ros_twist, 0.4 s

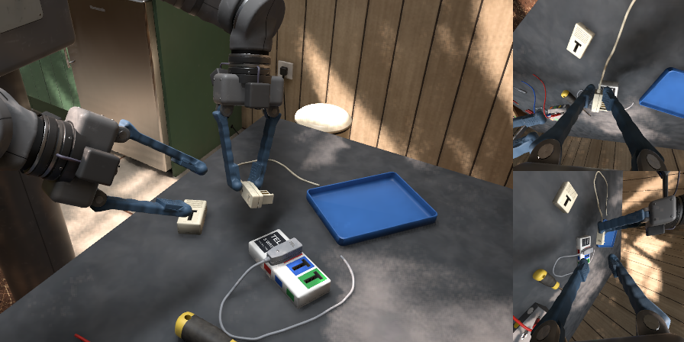R 473 -79 178, 48 66 -58, 10 61 78, 40. L 494 52 107, 13 -38 -92, 69 70 -19, 16. Camera 753 -476 535, -34 75 -57, 91 42 1

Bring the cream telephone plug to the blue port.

right_twist: {linear: {x: 0.063, y: 0.061, z: -0.091}, angular: {x: 0.47, y: -0.20, z: -0.22}}
right_gripper: {position: 0.040}
left_twist: {linear: {x: 0.022, y: -0.073, z: 0.012}, angular: {x: -0.23, y: 0.08, z: 0.15}}
left_gripper: {position: 0.000}
